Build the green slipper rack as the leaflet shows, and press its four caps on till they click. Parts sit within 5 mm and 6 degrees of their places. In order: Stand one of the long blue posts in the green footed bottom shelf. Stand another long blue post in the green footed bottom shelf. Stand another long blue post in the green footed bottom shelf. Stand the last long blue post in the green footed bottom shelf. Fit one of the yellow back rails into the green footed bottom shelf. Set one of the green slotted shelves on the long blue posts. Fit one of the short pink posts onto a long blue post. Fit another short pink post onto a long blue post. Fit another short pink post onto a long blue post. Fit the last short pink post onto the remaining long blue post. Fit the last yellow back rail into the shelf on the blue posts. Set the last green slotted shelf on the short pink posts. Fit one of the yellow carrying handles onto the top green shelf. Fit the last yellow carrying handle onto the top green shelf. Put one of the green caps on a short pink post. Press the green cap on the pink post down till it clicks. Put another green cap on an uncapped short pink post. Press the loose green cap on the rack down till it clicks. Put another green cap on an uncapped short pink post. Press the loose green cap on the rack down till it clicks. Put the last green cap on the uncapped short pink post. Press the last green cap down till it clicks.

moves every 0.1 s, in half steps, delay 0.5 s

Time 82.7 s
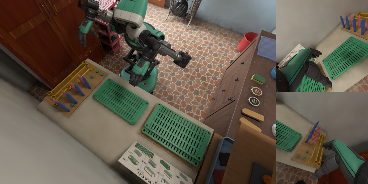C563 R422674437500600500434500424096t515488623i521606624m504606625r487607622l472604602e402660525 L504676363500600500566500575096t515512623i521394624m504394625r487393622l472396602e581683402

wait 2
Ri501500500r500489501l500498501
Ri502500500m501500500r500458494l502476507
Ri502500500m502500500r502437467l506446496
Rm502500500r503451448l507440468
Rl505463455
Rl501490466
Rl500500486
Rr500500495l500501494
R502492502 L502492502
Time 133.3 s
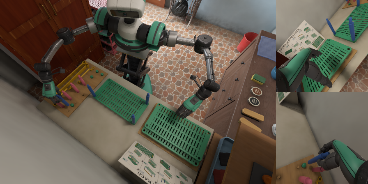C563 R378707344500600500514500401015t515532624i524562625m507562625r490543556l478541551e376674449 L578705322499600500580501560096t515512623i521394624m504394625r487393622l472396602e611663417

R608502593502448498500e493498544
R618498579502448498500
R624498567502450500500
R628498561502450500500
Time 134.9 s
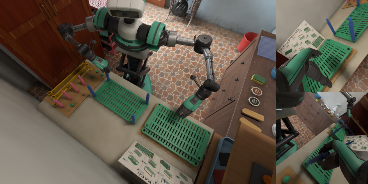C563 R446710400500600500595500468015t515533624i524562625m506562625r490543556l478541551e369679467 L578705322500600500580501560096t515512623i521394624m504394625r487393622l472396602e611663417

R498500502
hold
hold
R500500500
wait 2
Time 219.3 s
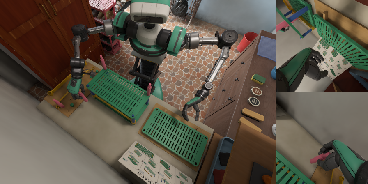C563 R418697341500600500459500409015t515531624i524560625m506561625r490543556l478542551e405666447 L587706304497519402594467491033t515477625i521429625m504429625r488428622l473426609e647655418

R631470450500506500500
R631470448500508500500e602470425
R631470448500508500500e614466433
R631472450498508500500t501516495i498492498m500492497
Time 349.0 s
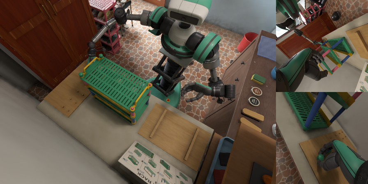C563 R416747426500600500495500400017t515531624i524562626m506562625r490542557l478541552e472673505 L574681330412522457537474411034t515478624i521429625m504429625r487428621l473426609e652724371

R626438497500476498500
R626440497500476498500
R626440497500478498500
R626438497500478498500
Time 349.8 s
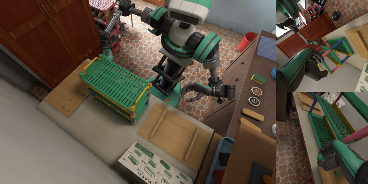C563 R456724426499600500521500402016t515531624i524562626m506562625r490543556l478542551e480669525 L574681330412522457537474411034t515478624i521429625m504429625r487428621l473426609e652724371

R609436471500476498500e475472459 Le500500500
R582436432500476498500e456452419
R557436399500476498500e447438381
R545440383502476496500e454440363
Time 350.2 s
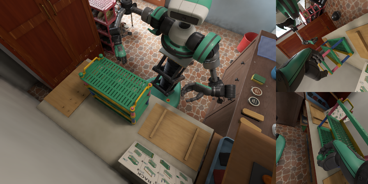C563 R481712425499600499535500406016t515531624i524562626m506562625r490543556l478542551e483668529 L574681330412522457537474411034t515478624i521429625m504429625r487428621l473426609e652724371

R541438381500476498500e470446361
R541438383498478500500e488446362
R541440383498478500500
R541438381498478500500
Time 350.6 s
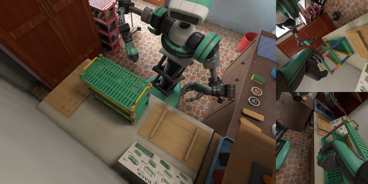C563 R500699417499600500550501414016t515531624i524562626m506562625r490543556l478542551e478663522 L574680330412522457537474411034t515478624i521429625m504429625r487428621l473426609e652724371

R539438381498478498500
R539440383498478500500e542470365
R539440383498478500500e558470366
R541438383498478500500e574476366
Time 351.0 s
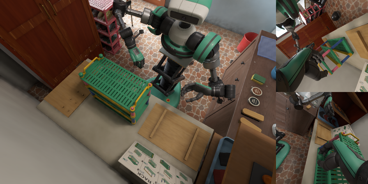C563 R508687393499600501563501423016t515531624i524562626m506562625r490543556l478542551e472651494 L574681330412522457537474411034t515478624i521429625m504429625r487428621l473426609e652723372

R537446393498480500500t501516495i498489496m500494498e581488376
R530460409498482500500e585492396
R520482437498488502500
R509502468
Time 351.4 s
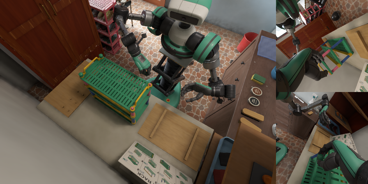C563 R516675369500600501575501434016t515531624i524562626m506562625r490543556l478542551e477645466 L574681329412522457537474411034t515478624i521429625m504429625r487428621l473426609e652724371

R500512492
R498508502498500500500
R498502502
hold
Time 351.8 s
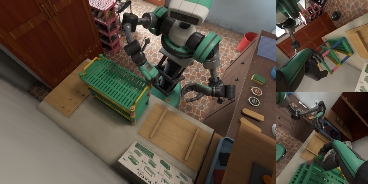C563 R523665349500600501583500445016t514531624i524561626m506562625r490543556l478542551e492641441 L574681329412522457537474411034t515478624i521429625m504429625r487428621l473426609e652724371

hold
R498502502502500498500
R496506506506500496500
R494514506508498496500
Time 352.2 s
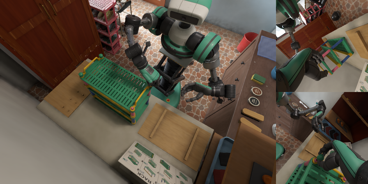C563 R524667347499600500584500446016t514531624i524561626m506562625r490543556l478542551e496642437 L574681330412522457537474411034t515478624i521429625m504429625r487428621l473426609e652724371

R494518506506498498500t503516495
R496520504504500498500
R498516502
R500510500
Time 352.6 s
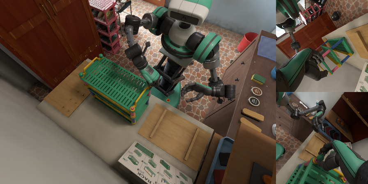C563 R524667347500600501584500446016t514531624i524561626m506562625r490543556l478542551e496642437 L574681329412522457537474411034t515478624i521429625m504429625r487428621l473426609e652724371

hold
hold
hold
Rt501509498i499495498m500497499
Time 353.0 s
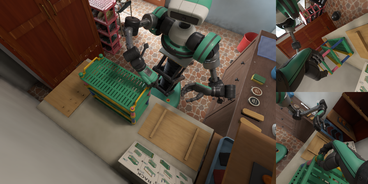C563 R523671348502600505584501446016t514530624i524561626m506562625r490543556l478542551e496644436 L574681329412522457537474411034t515478624i521429625m504429625r487428621l473426609e652724371

Rt500501500i500500501m500499500
Rt500499500i500501500m500501500
Rt500499500i500501500m500502500
Rt500498499i500502499m500502499
Rt500498500i500503500m500503500
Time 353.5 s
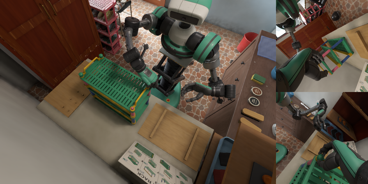C563 R523672348502600505584501446017t515530624i524561626m506562625r490543556l478542551e495645436 L574681330412522457537474411034t515478624i521429625m504429625r487428621l473426609e652724371

Rt500495500i500506500m500505500r500500503l500498503
Rt501497500r500499504
Rr500498507l501498506
Rl501500504
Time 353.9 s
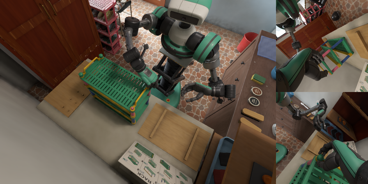C563 R523672348502600505584501446021t514528625i524563626m506564625r490543556l478542551e495645436 L574681330412522457537474411034t515478624i521429625m504429625r487428621l473426609e652724371

R500494500r500501503l501500502
R500482502r500500502l500500502
R500474502r500500502
R502470502r500499502l500500502
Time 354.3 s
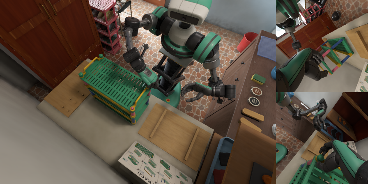C563 R523672348502600505584501446030t515524624i524569626m506569625r490542559l478540553e495645436 L574681330412522457537474411034t515478624i521429625m504429625r487428621l473426609e652724371

R502478500
R500488500l501500501
Rr500500501
hold
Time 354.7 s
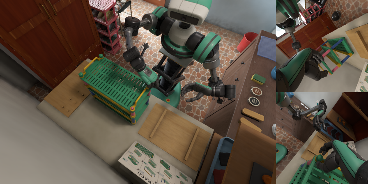C563 R523670348502600505584501446030t515524624i524570626m506569625r490541564l478540557e496644436 L574681329412522457537474411034t515478624i521429625m504429625r487428621l473426609e652724371

Rt500504500i500494499m500496500
hold
Rt500504500i500494500m500496500
Rt500504500i500496500m500496500
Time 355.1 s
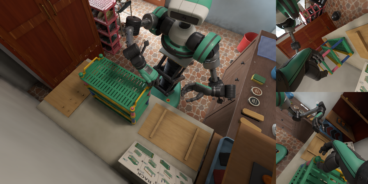C563 R523666348502600505584501446030t515524624i524570626m506569625r490540566l479540559e497643435 L574681330412522457537474411034t515478624i521429625m504429625r487428621l473426609e652724371

Ri500496500m500496500
Rt500503500i500495500m500496500
Rt500504500m500496500
Ri500495500m500496500
Rt499504500i499495500m500496500
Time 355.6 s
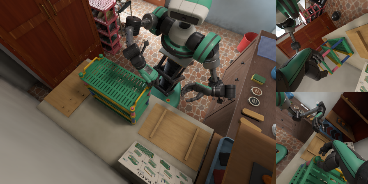C563 R523666348502600505584501446022t515528624i524564625m506565625r490540566l479540559e497643435 L574681330412522457537474411034t515478624i521429625m504429625r487428621l473426609e652724371

Rt499504500i499495500m500496500
Rt500504500i500495500m500496500
Rt500504500m500496500
Rt500504500m500496500
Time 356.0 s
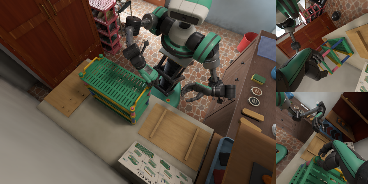C563 R523666348502600505584501446013t516532624i524558625m506560625r490541566l479540559e497643435 L574681330412522457537474411034t515478624i521429625m504429625r487428621l473426609e652724371

Rt500504500m500496500
R500502500t500504500
R500508500t500504499i499497499m500498499r500500499
R500512500t501509497i498495498m500496498r500500497l500500498
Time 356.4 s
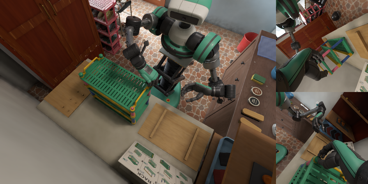C563 R523666348502600505584501446002t515537624i524553626m506555625r490541566l479540559e497643435 L574681330412522457537474411034t515478624i521429625m504429625r487428621l473426609e652724371

R500514500t501507497i499496498
R500518502t501505498i499497499m500498500r500500497l500500497
R498522500t501507498i499495499m499498500r500500497
R498526500l501501498
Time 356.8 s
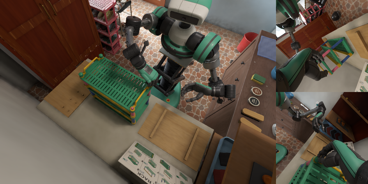C563 R523666348502600505584501446000t515540625i524551626m506551625r490540566l479540559e497643435 L574681330412522457537474411034t515478624i521429625m504429625r487428621l473426609e652724371

R498530498r500501498l500501498
R496532498r500501498
hold
hold
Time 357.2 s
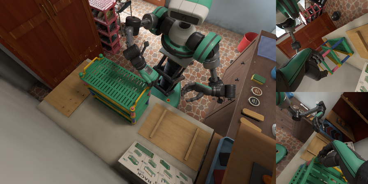C563 R523667348502600504584500446000t515541624i524550625m507549624r490540563l478540557e497644436 L574680330412522457537474411034t515478624i521429625m504429625r487428621l473426609e652724371

R498518496e500500500
R496502498e506490498
R488480502502502500500
R472458513500508500500
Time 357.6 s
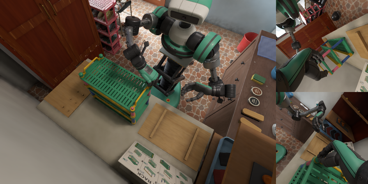C563 R523668348502600503584500446000t514541624i524548625m506548623r490541560l478541554e496644436 L574680330412522457537474411034t515478624i521429625m504429625r487428621l473426609e652724371

R435454536500520500500t501504498i499499499m500500499r500500501l501499501
R400468557500532500500t500501499i500502500m500502500r500499503l500500502
R378480567500538500500t500495500i501511501m501508500r500498504l501499505e434492590
R372482569500540502500t500497500i500505500m501504500e443490593
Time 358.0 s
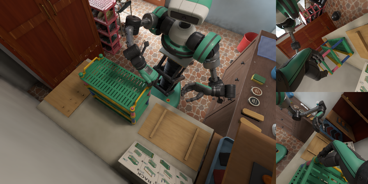C563 R523667348502600505584501446000t515541624i524548625m506549624r490541560l478541554e497643436 L574681330412522457537474411034t515478624i521429625m504429625r487428621l473426609e652724372

R374482569500540502500t500493501i500507500m500507501r500500502e454492589
R376482569500540502500t500497501i500502500m500503501r500500502e462496583
R376484569500540502500t500495500i500505500m500505500e470500575
R374486569500540502500t500498500i500502500m500502500r500501501e476502567
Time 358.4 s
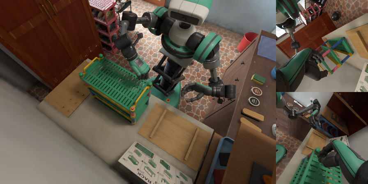C563 R509660356502600504575501433000t515541624i524551625m506551625r490540562l478540556e491640443 L574681329412522457537474411034t515478624i521429625m504429625r487428621l473426609e652724371

R372494569500540502500t500496500i500505500m500504500e480504559
R372500567500540502500t500498500i500502500m500502500e486506560
R374510567500540502500t500496500i500504500m500504500e487510552
R376518567500540502500t501498500i500501500m500502500e489512548
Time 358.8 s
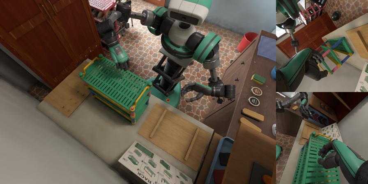C563 R483657369502600503553501415008t515535625i524558626m506558626r490539565l479539559e481639461 L574681329412522457537474411034t515478624i521429625m504429625r487428621l473426609e652724371

R376522567500540502500t501496500i500504500m500504500e489516540
R376522567500540502500t500498500i500502500m500502500e491514530
R376524569500540502500t500496500i500504500m500504500e493512524
R376528567500540502500t500498500i500502500m500502500e496512514
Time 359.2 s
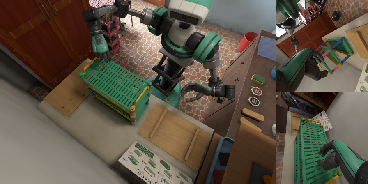C563 R458656383502600502528501404016t514532625i524562625m506562625r490540566l479539559e476640474 L574681330412522457537474411034t515478624i521429625m504429625r487428621l473426609e652724371

R380540563500538502500t500496500i500504500m500504500e496516508
R390560557500534502500t500498500i500502500m500502500
R417590544500526502500t500496500i500503500m500503500
R445616529500518502500t500498500
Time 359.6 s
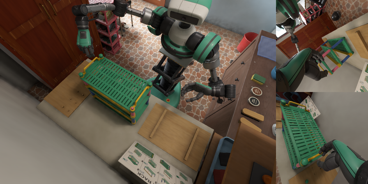C563 R433660396502600501500501400023t515528625i524566625m506566625r490540566l479539559e474643482 L574681330412522457537474411034t515478624i521429625m504429625r487428621l473426609e652724371

R474636515t500498500i500502500m500502500e489550542
R492640506500504502500t500498500i500502500e493548542
R500642500m500501500e493548530
R502644498m500501500e494552518
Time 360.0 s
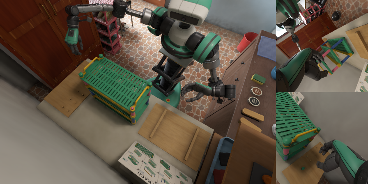C563 R410670409501600500475500403030t515525624i524569625m506570625r490540566l479539559e473646484 L574681330412522457537474411034t515478624i521429625m504429625r487428621l473426609e652724371

R500642498e496548508
R500642500t500499500i500501500m500501500e496548500
R500628502e498544494
R500606500
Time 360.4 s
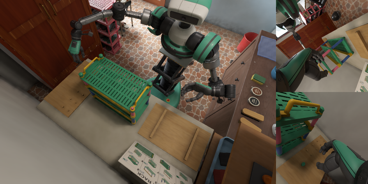C563 R405697412500600500469500405035t515522624i524572625m506572625r490540566l479539559e471655491 L574681330412522457537474411034t515478624i521429625m504429625r487428621l473426609e652723371

R500572500
R500548500
R500522500
hold
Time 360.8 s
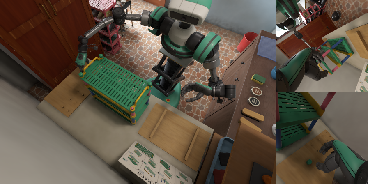C563 R405725412500600500469501405037t515521624i524573625m507573625r490540566l479539559e469665493 L574681330412522457537474411034t515478624i521429625m504429625r487428621l473426609e652724371

hold
hold
R502506502
R504516502t500501500i500499500m500499500
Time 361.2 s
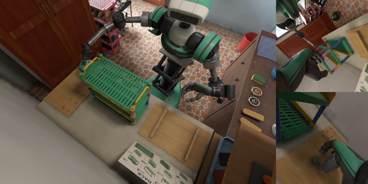C563 R405739412500600500469500405038t515521624i524573625m507573625r490540566l479539559e469672491 L574681330412522457537474411034t515478624i521429625m504429625r487428621l473426609e652724371

R504530502
R504538502
R504538502t500501500i500499500m500499500
R502526500
R500512500
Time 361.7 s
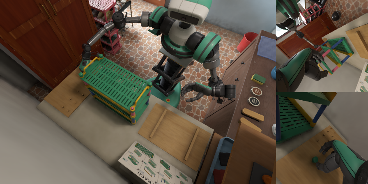C563 R405740412500600500469500405038t515521624i524573625m507573625r490540566l479539559e469673491 L574681330412522457537474411034t515478624i521429625m504429625r487428621l473426609e652723371

hold
hold
Rt500503500i500497500m500497500
Rt500505500i500495500m500495500
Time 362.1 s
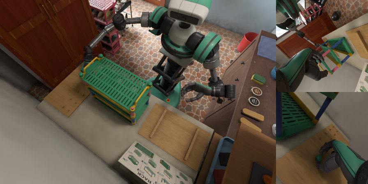C563 R406747412500600500469500405036t515522624i524572625m506572625r490540566l479539559e470676491 L574681330412522457537474411034t515478624i521429625m504429625r487428621l473426609e652724371

Rt500505500i500495500m500495500
Rt500505500i500495500m500495500
Rt500504500i500495500m500495500
Rt500504500i500494500m500495500
Rt500499500i500494500m500499500
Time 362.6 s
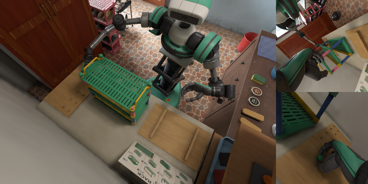C563 R406748412500600500469500405033t515523624i524571625m506571625r490540566l479539559e470676490 L574681330412522457537474411034t515478624i521429625m504429625r487428621l473426609e652723371

Rt500505499i499498499m500498499
Rt501513496i499497498m500496497r500500498l500500498
Rt502518495i499495498m499494497r500500497
Rt502513496i499495498m499495498r500500497l501500497
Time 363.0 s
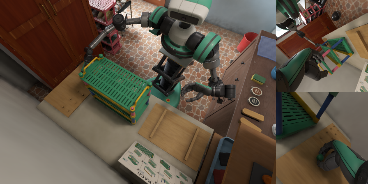C563 R406748412500600500469500405021t515528625i524565626m506565626r490540566l479539559e470676490 L574681330412522457537474411034t515478624i521429625m504429625r487428621l473426609e652723371

Ri499494498m500494498r500500497
Ri499493498m500493498r500500497l501500498
Rt501512497r500500497l500500498
Rr500500497l500500498
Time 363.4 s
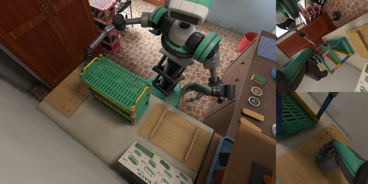C563 R406748412500600500469500405019t515529624i524563625m507563625r490540565l479539559e470676490 L574681330412522457537474411034t515478624i521429625m504429625r487428621l473426609e652724371

Ri498493498l500500498
R500492500t501514496r500501497l500501498
R500480500l500501498
R504460504t501515496
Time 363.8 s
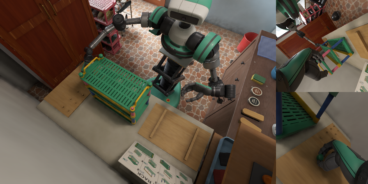C563 R406748412500600500469500405018t515530624i524563625m506563625r490540561l479540556e470676490 L574681330412522457537474411034t515478624i521429625m504429625r487428621l473426609e652724371

R510438510r499501499l500501499e499464530
R518412516m500493497l500501499
R523388525t501516495i499492498m500492497r499502499
R529374529t501517495
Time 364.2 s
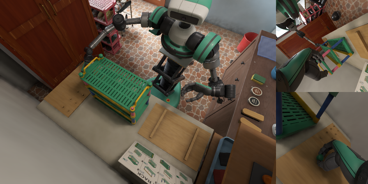C563 R406748412500600500469500405018t515530624i524563625m506563625r491540558l479540553e470676490 L574681330412522457537474411034t515478624i521429625m504429625r487428621l473426609e652724371

R531368533
R529376531
R525388527e511472534
R519416521e509478522
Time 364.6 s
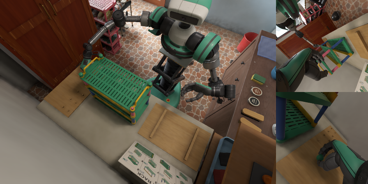C563 R407737414500600500469500405018t515530624i524563625m506563625r490541556l478541551e470670496 L574681329412522457537474411034t515478624i521429625m504429625r487428621l473426609e652724371

R514442514e506486514
R508470508e504494504
Re502496502
R500496500
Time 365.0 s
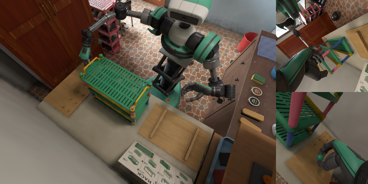C563 R413712420499600500469499405017t515530624i524563625m506563625r490543556l478542551e472663508 L574681330412522457537474411034t515478624i521429625m504429625r487428621l473426609e652724371

hold
hold
hold
B505506500
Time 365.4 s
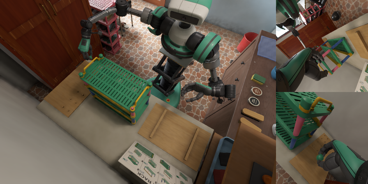C563 R416699423500600500469500405017t515530624i524563625m506563625r490543556l478542551e474660511 L574681330412522457537474411034t515478624i521429625m504429625r487428621l473426609e652724371

B514515501
B525526501
B532534501
B535537501
B533535501
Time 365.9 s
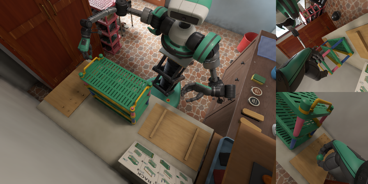C563 R416698423500600500469500405017t515530624i524563625m506563625r490543556l478542551e474660511 L574681330412522457537474411034t515478624i521429625m504429625r487428621l473426609e652724371

B527529501
B518519501
B507508500
hold
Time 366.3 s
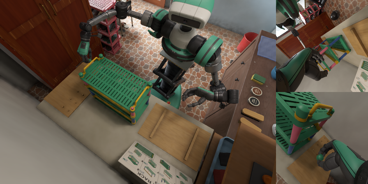C563 R417698411500600500469500405017t515530624i524563625m506563625r490543556l478542551e475660499 L575680318412522457537473411034t515478624i521429625m504429625r487428621l473426609e653724360

hold
hold
hold
hold
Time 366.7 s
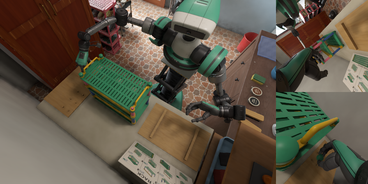C563 R418699392500600501469501405017t515530624i524563625m506563625r490543556l478542551e475660482 L577681300412522457537474411034t515478624i521429625m504429625r487428621l473426609e655723343

hold
hold
hold
hold
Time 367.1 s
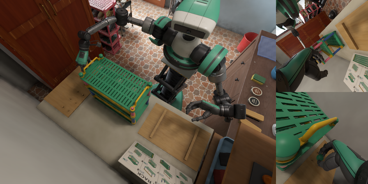C563 R418698394500600500469500405017t515530624i524563625m506563625r490543556l478542551e476660482 L576680302412522457537473411034t515478624i521429625m504429625r487428621l473426609e655723343

R500498498
R500486500500498500500
R500468500
R500438500500494500500
